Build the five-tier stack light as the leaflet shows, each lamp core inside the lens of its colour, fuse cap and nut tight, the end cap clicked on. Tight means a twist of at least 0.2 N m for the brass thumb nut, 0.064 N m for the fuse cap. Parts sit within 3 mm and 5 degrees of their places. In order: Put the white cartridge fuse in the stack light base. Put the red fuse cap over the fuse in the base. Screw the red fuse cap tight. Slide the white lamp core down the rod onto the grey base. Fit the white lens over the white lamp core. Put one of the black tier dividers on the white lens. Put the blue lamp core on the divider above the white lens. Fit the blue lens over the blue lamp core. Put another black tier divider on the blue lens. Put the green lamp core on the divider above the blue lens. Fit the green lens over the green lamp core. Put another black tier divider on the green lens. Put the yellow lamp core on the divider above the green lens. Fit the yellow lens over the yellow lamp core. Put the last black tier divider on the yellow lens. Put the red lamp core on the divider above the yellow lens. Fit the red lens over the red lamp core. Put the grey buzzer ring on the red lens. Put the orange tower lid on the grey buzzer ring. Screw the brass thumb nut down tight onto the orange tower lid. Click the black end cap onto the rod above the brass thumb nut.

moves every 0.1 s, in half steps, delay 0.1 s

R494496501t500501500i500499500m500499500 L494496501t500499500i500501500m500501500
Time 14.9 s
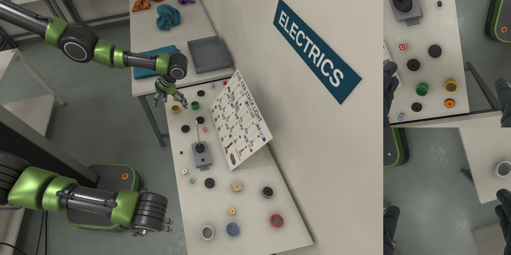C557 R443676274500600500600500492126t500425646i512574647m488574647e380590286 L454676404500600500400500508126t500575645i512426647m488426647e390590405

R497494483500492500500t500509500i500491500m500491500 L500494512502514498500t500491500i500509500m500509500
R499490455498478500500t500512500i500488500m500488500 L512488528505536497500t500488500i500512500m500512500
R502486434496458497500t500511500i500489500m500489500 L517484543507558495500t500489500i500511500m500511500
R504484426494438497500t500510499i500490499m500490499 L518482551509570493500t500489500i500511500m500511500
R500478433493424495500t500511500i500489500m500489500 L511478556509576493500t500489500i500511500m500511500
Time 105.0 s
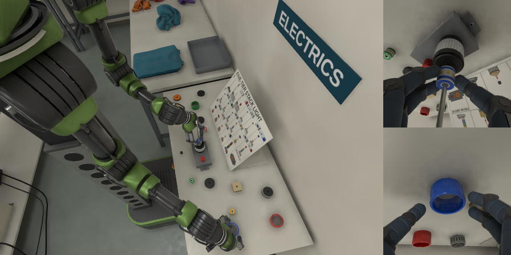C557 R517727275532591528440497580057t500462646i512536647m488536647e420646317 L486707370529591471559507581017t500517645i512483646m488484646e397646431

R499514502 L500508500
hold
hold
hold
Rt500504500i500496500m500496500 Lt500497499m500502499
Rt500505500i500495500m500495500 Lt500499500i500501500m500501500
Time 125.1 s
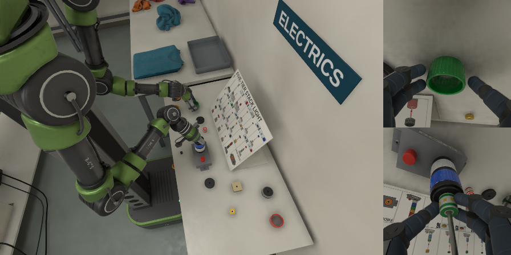C557 R486699369525592531432493573016t500483646i512517647m488515647e416644291 L479729447542591501490503599056t500537645i512463647m488464647e379643416

hold
hold
hold
Rt500503499i500497499m500498500 Lt500495500i500505500m500505500
Rt500499500i500499500m500499500
R500494500t500498500i500502500m500502500 Li500505500m500505500
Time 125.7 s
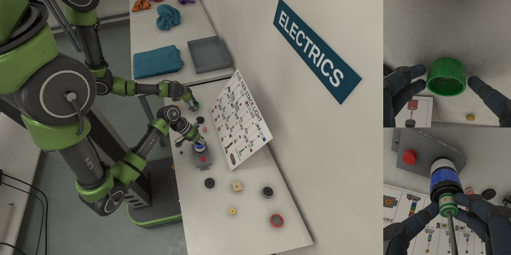C557 R486699369525592531432493573016t500483646i512518647m488515647e416644291 L479730447542591501491503600053t500535645i512465647m488466647e379643416

R498486499t500497500i500503500m500503500 Lt500496500i500505500m500505500
R492476494t500497500i500504500m500504500 Lt500496500i500505500m500505500
R484470486t500493500i500508500m500508500 Lt500500501i500505500m500501500
R477466478i500505500m500508500 Lt500499500i500501500m500501500
R473466472 L500496500t500495499i500503499m500504499
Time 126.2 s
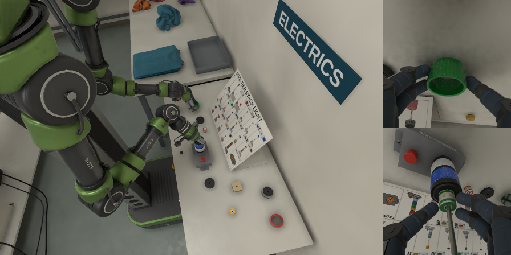C557 R485696368525592531432493573025t500479646i512522647m488519647e415643290 L479730447542591501491503600045t500532645i512470647m488470647e379643416

R476472465t500498499 L500478500t500490497i500505498m500507498
R486486454499500502500 L500454496500502500500t500489497i500507498m500508498
R507504442498500504500 L501424483500506500500i500508499
R527522431496500505500 L502400466500510500500m500508498
R546532422495500506500 L504388449500516500500i500508499
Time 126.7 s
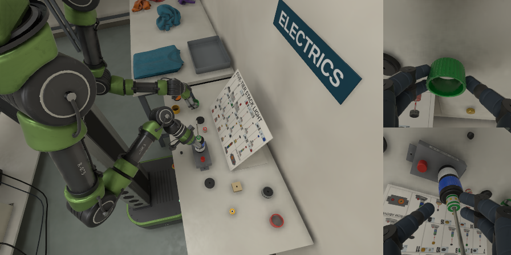C557 R482692358523592531432493573034t500474645i512525647m488525647e407640283 L479721446542591500493503600043t500530645i512470646m488470646e375641416

R558536421492500507500 L506384434500524500500
R568534419492500507500 L507386426499530502500
R571532421493502506500 L509388423499532502500
R574530420496502505500 L509390423497534501500
R572530419 L512390422497534501500
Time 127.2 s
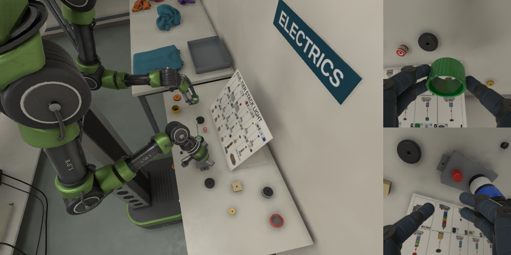C557 R494699343518595527432492573034t500474645i512525647m488525647e400641293 L480698433541591494510503600043t500531645i512470647m488470646e370639422

R573528417 L512388422497534501500
R570526413 L512388420500534500500
R567524412502500495500 L511390417500536500500
R562524407505500494500 L511396413499536502500
R555524404507500490500 L509404403499534502500
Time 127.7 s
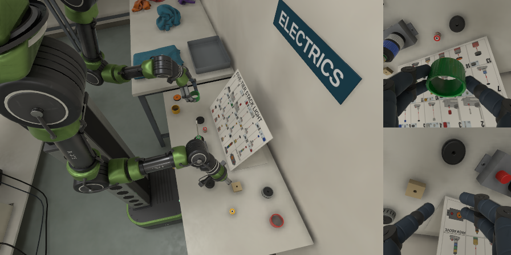C557 R511705323518595527432491573034t500474645i512525647m488525647e405644310 L483672413537591482537503593043t500531645i512470647m488470646e376641430

R546524400508500488500 L509416394499534502500
R528530396508500486500 L507432382499534502500
R511534395508502486500 L506448375499532502500
R492542402508502488500 L505466373499526502500
R482544415507502490500 L504480376499520502500
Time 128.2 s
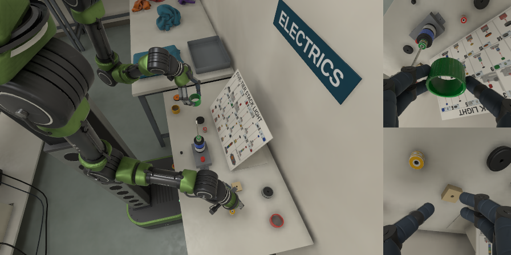C557 R518712301525591534432492572034t500474645i512525647m488525647e410645318 L485656389531592474558503581043t500531645i512470647m488470646e395646429

R482544434 L503492396497512501500
R486538454 L503500420
R492524474 L502502452
L498502479500502500500
hold
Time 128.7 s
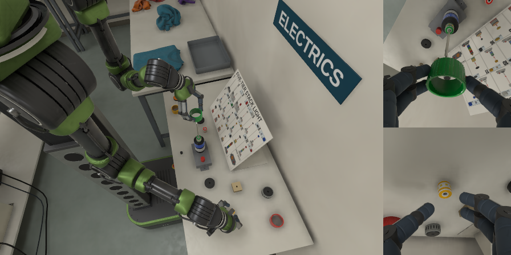C557 R516720290528589536432492573034t500474645i512525647m488525647e414645319 L486655371529592472564504577043t500531645i512470647m488470646e404647424

hold
L497498501498500499500
hold
hold
hold
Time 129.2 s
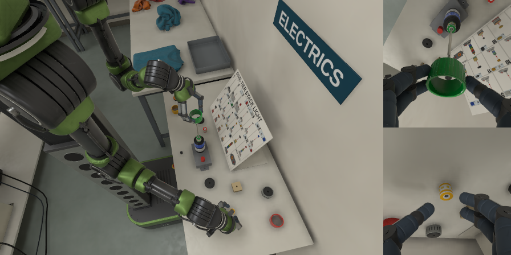C557 R516720289528589536432492573034t500474645i512525647m488525647e414646319 L485655370529591471564504577043t500531645i512470647m488470646e404647424

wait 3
L497518501
L497540501502500501500
L497572503
L497592501
L497610501
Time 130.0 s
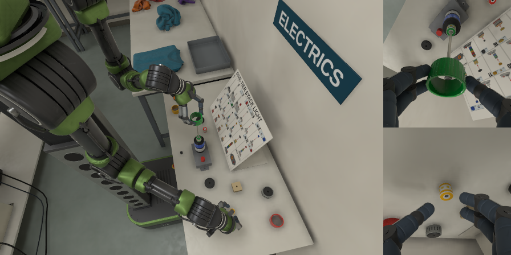C557 R516720289528589536432492573034t500474645i512525647m488525647e414646319 L485661370528592472564504577043t500531645i512470647m488470646e402647426

L497616501
L497618501
L497612501
L497594503
L497574501
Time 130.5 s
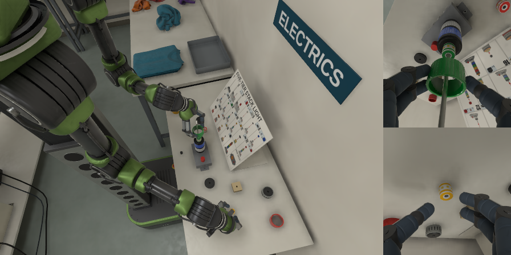C557 R516720289528589536432492573034t500474645i512525647m488525647e414646319 L485688370528592472564504577043t500531645i512470647m488470646e396646431

L497550501
L497536501
L497522501
L497516501
hold
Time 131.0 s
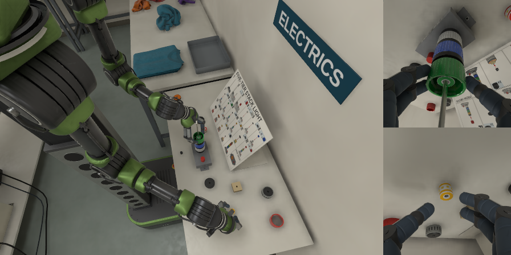C557 R516720289528589536432492573034t500474645i512525647m488525647e414646319 L485698370528592472564504577043t500531645i512470647m488470646e396646432

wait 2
Lt500493499i500506498m500506499
Lt500498500i500502500m500502500
Lt500501500i500499500m500499500
Lt500502500i500498500m500498500
L500492500t500503500i500496500m500497500
L497484501t500504500i500495500m500496500
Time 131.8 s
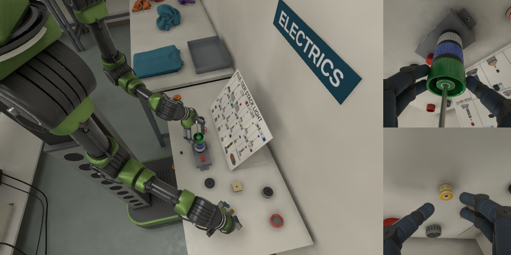C557 R516720289528589536432492573034t500474645i512525647m488525647e414646319 L485699370528592472564504577047t500533645i512469647m488468647e396646432

L489472510t500509500i500491500m500492500
L476464518t500507500
L468460527m500494500
L465462534
L471476553
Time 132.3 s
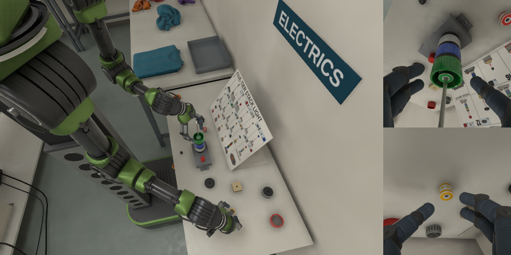C557 R516720289528589536432492573034t500474645i512525647m488525647e414646319 L481691374528592472564504577063t500541645i512460647m488460647e391644436

L482496573498498499500
L493522593496496498500
L502542606493496497500
L508556612494494495500
L513564611494494495500
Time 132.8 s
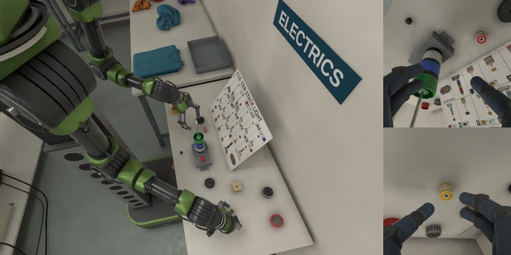C557 R516720289528589536432492573034t500474645i512525647m488525647e414646319 L480695391529591470563506577064t500541645i512460647m488460647e380641439

L515572608494494495500
L514578605494494495500
L514582599494494493500
L512580589494496493500
L509572572
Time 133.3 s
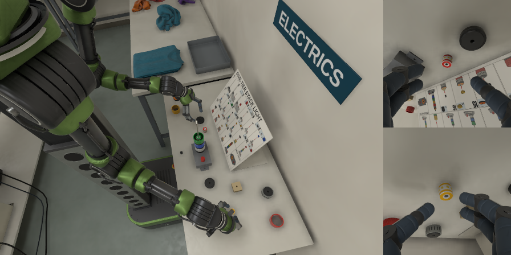C557 R516720289528589536432492573034t500474645i512525647m488525647e414646319 L483713415534588465560508579064t500541645i512460647m488460647e370639420

L504558554499498497500
L500536533
hold
hold
hold
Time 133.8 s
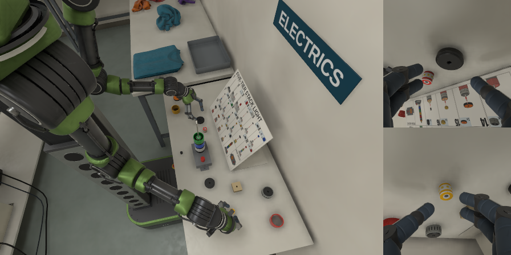C557 R516720289528589536432492573034t500474645i512525647m488525647e414646319 L484721423535587465560508580064t500541645i512460647m488460647e374641415

L500500500
hold
L503506497t500499501i500501500m500501500
L511516490t500495500i500503500m500504500
L517528486t500497500m500503500
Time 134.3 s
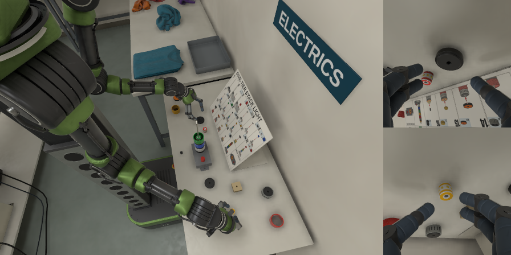C557 R516720289528589536432492573034t500474645i512525647m488525647e414646319 L484722422535587465560508580062t500540645i512460647m488460647e375641416

L517538486t500497500
L513542491t500494499i500506499m500505499
L507542494t500499500i500501500m500501500
L503532497t500495500i500504500m500504500
L500518500t500502501i500500501m500500501
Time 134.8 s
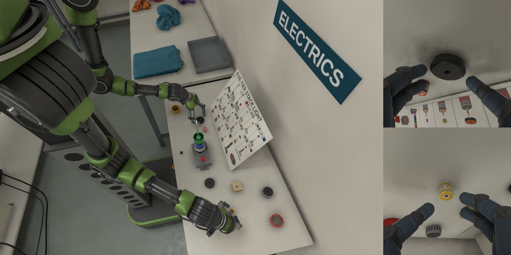C557 R516720289528589536432492573034t500474645i512525647m488525647e414646319 L487730420535587465560508580053t500535645i512464646m488464646e380643418

hold
Li500499500m500499500
L498502499t500503500
Lt500503500
hold
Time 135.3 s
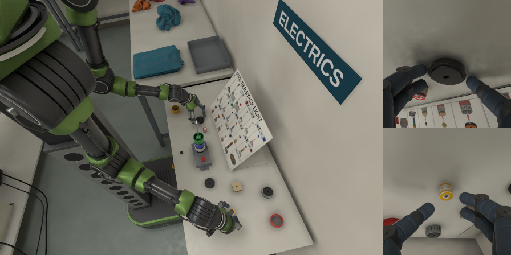C557 R516720289528589536432492573034t500474645i512525647m488525647e414645319 L487731420535587465560508580053t500535645i512465647m488465647e380643418

Lt500497500i500504500m500504500
Lt500495500i500505500m500505500
L499502502500498500500
Lt500495500i500505500m500505500
Li500505500
hold
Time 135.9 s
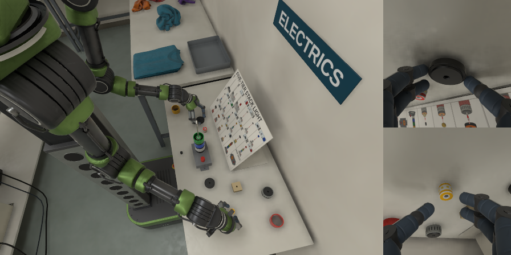C557 R516720289528589536432492573034t500474645i512525647m488525647e414646319 L487731420535587466559508580045t500531645i512467647m488470647e380643418

hold
Lt500497500i500502500m500502500
Lt500497499i500503499
Lt500497499m500502499
Lt500497499i500504499m500502499
Lt500498500i500504500
L498498499
L497480497
L498458490
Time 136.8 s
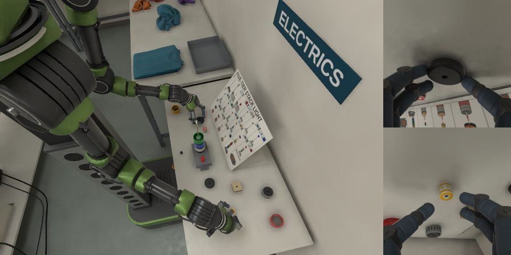C557 R516720289528589536432492573034t500474645i512525647m488525647e414646319 L487731420535587466559508580041t500528645i512467646m488474646e380643418

L498428475502500501500i500505500
L497406454501502503500
L496392441503502503500
L495388434504500506500
L498386433504500506500
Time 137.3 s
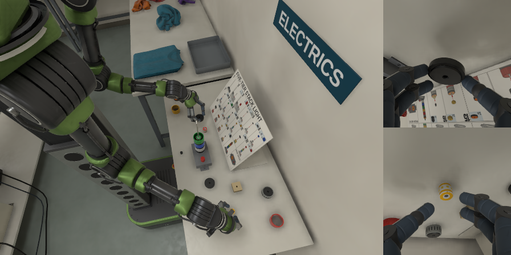C557 R516720289528589536432492573034t500474645i512525647m488525647e414646319 L487713412534588467559507580041t500529645i512467647m488474646e374641424

L498384433503500508500
L497382435
L498380437
L497380439
L498380442
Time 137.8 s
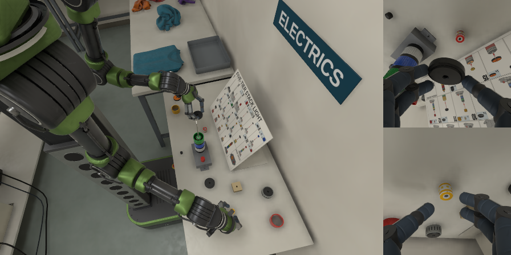C557 R516720289528589536432492573034t500474645i512525647m488525647e414646319 L486688398531590469558508581041t500529645i512467647m488474646e379642432

L497380444
L499378445496502498500
L500378443495502496500
L499386440495502496500
L500416428495500496500
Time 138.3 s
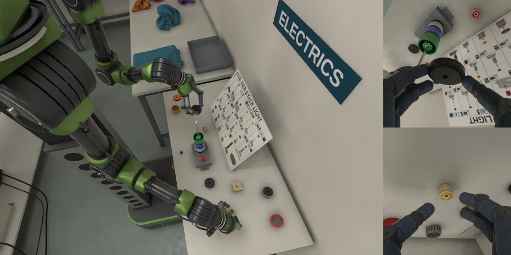C557 R516720289528589536432492573034t500474645i512525647m488525647e414646319 L486662386532589468559508580041t500529645i512467647m488474646e392645430

L500454419
L500492423
L499514440498502499500
L499518464
hold
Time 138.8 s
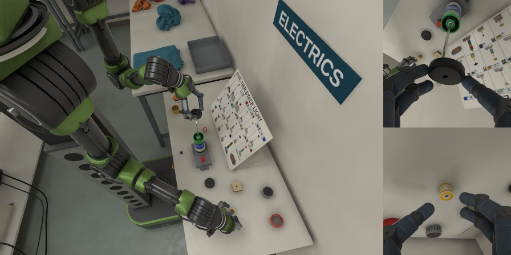C557 R516720289528589536432492573034t500474645i512525647m488525647e414646319 L487656371534588466559508580041t500529645i512467647m488474646e401647426

hold
hold
Ri500499499m500498499 L497506501
R497500501500498500500t500503499i500497499m500496499 L497514501497500501500
Rt500502500i500498500m500498500 L497518501
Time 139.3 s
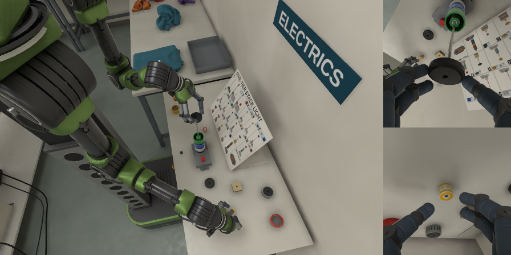C557 R516720289528589536432492573033t500474645i512524646m488524647e414646319 L487657370534588465560509580041t500529645i512467647m488474646e401647427

Rt500503500i500498500m500498500 L497520501
Rt500502500i500498500m500498500 L497522501
Rt500500501i500500501m500501500 L497526501
Rt500499500i500501500m500501500 L497542501
R499500502i500501500 L497562501
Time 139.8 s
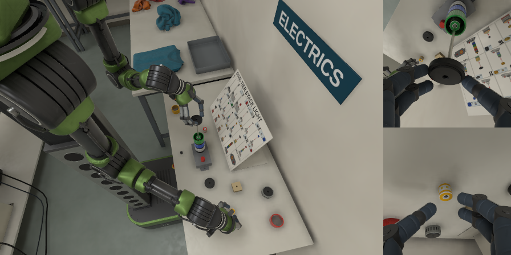C557 R516720290528589536431492572028t500477645i512522647m488522647e414646319 L487662370533587465560510580041t500529645i512467647m488474646e399646429

R506506507 L497592501
R510514511 L497612501
R514522513 L497614503
R512528512 L497600501
R508534510 L497574501
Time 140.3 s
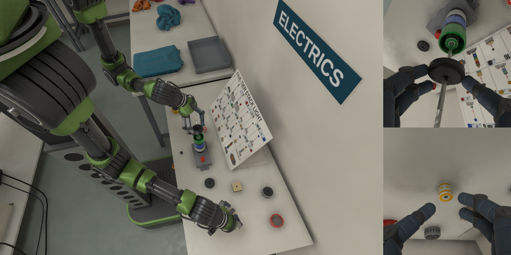C557 R517722291528589536431492572030t500476645i512523646m488523647e415646318 L487681370533588465560510580041t500529645i512467647m488474646e395645432

R504536506 L497552501
R503532503 L497532501
R501524503501502498500 L497520501
R499514502
hold
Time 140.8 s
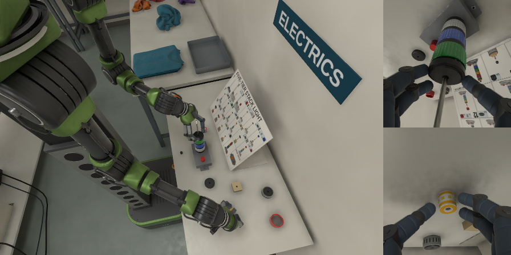C557 R519730292528589536431492572030t500476645i512523646m488523647e418646317 L487693370533587465560510580041t500529645i512467647m488474646e393645433

R498502499
hold
hold
hold
R497498501500498500500t500504500i500495500m500495500 Lt500499499i500502499
L499500502500498500500t500501500i500501500
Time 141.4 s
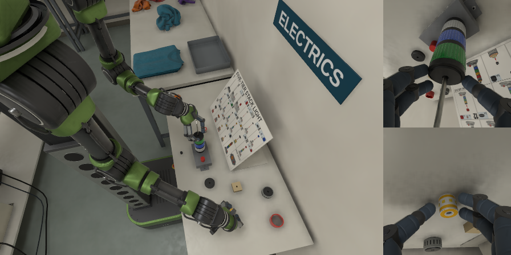C557 R519731292528589536432492572029t500476645i512522646m488523647e418646317 L486693370533587465560510580041t500529645i512467647m488474646e393645433

Rt500504500m500495500 Lt500502500i500498500m500498500
Rt500504500i500495500m500495500 Lt500503500i500497500m500497500
Rt500504500i500495500m500495500 L498494499t500504500i500496500m500495500
Rt500504500i500495500m500495500 L497486501t500507500i500494500m500492500
Rt500499500i500498500m500499500 L491480505i500498500m500493501
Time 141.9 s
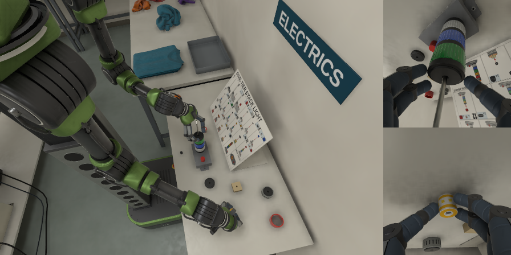C557 R519730292528589537431492572018t500481645i512516647m488516647e418646317 L487693370533587465559510580048t500532645i512464647m488471646e394645433

R500496500t500503499i500498499m500497499 L482474510m500494501
R499480502t500505498i500497498m500496498 L473472516
R498458504 L467470520
R496426509499500502500i500497499m500497499 L463472527i500501500
R494400517497500503500t500503499i500498500m500498499 L463476534500498500500
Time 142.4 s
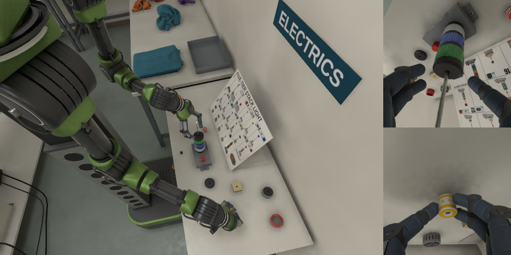C557 R519724293528589537431492572017t500482645i512516646m488515646e415646318 L481687373533587465559510580057t500537645i512462647m488464647e389644437

R491384533495500506500 L459488547500492500500
R487382547491500509500t500504499i500497499m500497499 L456500559500482500500
R487386562491500509500 L452514571502468501500
R486390573491500509500t500505499i500496499m500496499 L452522577503456499500
R484398583493500510500 L452528581504446500500
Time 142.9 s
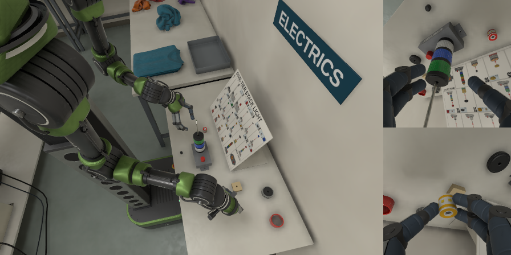C557 R516700303523592531432493573017t500482645i512516646m488515646e407644317 L472687386539588471545509589057t500537645i512463647m488464647e381639446

R484404587493500510500 L455532580504442502500
R482410593496500509500 L457534579505440502500
R480412596497500507500 L458536578505440504500
R477414597 L460538578505440504500
R475416598 L461540577503440503500
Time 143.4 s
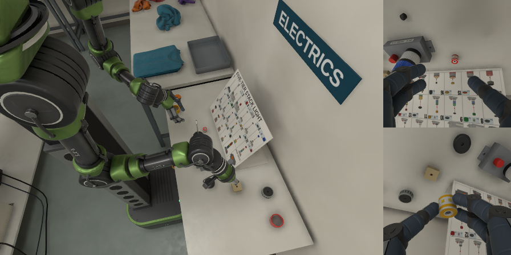C557 R512680323518595527433492573016t500482645i512516647m488515647e407644309 L463694404546589493502507600057t500537645i512463647m488464647e377636452

R470420599503498499500 L461542577503438503500
R465422601505498498500 L461544577503438503500
R454428600506498496500 L461546575503438503500
R445432600507500494500 L461548575503440503500
R437442599508500493500 L462550573502442505500
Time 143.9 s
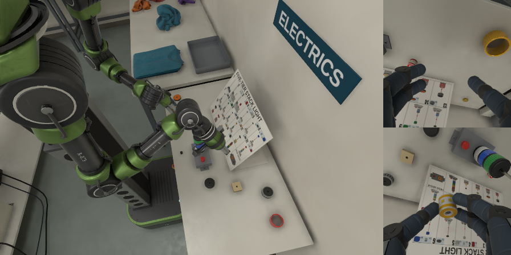C557 R505665343520594528432493573016t500482645i512516647m488515647e411645304 L456703420543590512461506592057t500537645i512463647m488464647e372635449

R429452597510498493500 L465552572502444505500
R426466596509498495500 L467554566503452503500
R424478589506498496500 L470554561501464503500
R437492575 L473548549501478503500
R453500560 L481540537
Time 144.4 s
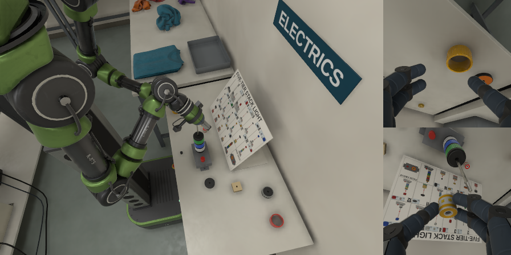C557 R490656363525591532432493573016t500482645i512516647m488515647e417645299 L448715435533590527431503572057t500537645i512463647m488464647e367636438

R472504538 L488524521500496500500
Rt500504499m500497500 L494512508
R496500505502500501500t500503499i500497499m500498500
hold
R500500500m500497499
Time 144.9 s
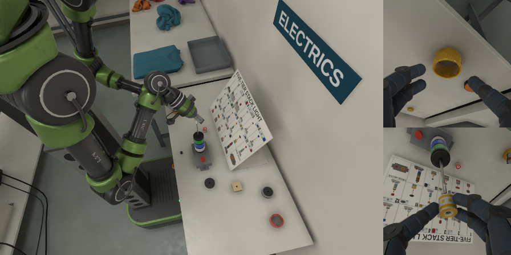C557 R485656369525591533432492573017t500482645i512516647m488516647e420646299 L446719439532591528429503570057t500537645i512463647m488464647e364636433

R500500500
hold
hold
R501500498
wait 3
R498506499
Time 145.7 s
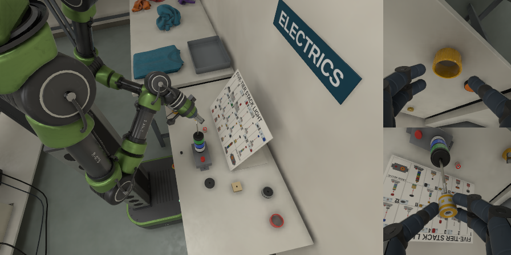C557 R486656369525591533432492573017t500482645i512516647m488516647e420646299 L446719439532591528429503570057t500537645i512463647m488464647e364636433

R497514501501500498500
R497518501
R498520499
R499520497
R499524497
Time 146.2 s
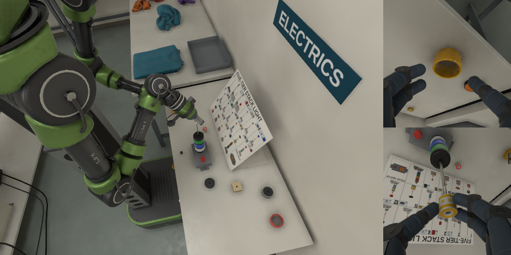C557 R485659369526591534432492573017t500482645i512516647m488516647e419645297 L446719439532591528429503570057t500537645i512463647m488464647e364636433

R500534500
R500550500 L500500500
R500580500 L505508504
R498602499 L508516510
R498606499 L512524512
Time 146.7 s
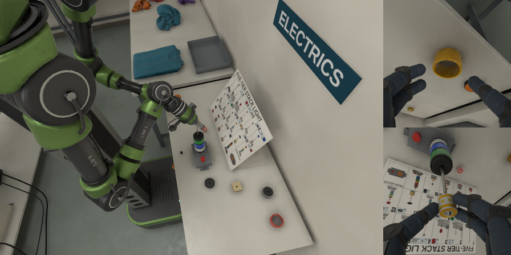C557 R485670369526591533432492573017t500482645i512516647m488515647e416644292 L447720439532591528429503570057t500537645i512463647m488464647e365636432

R498594499 L510530511
R500570500t500504499 L509534509
R500550500 L504536506
R500532500 L501532503
R498520499 L502526501
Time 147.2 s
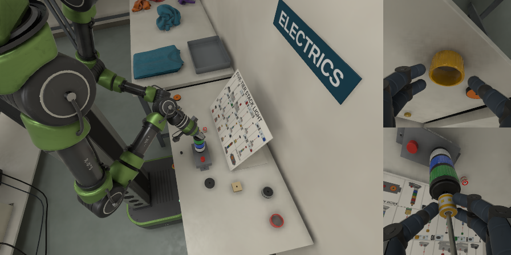C557 R485687369526591534432492573017t500482645i512516647m488515647e415643290 L448726441532591528429503570057t500537645i512463647m488464647e367638429

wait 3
R500502500 L498500499
Rm500497499
Rt500505498
Rt500503499i500498499m500498499 Lt500495500i500505499m500505500
Rt500499500i500500501m500500501
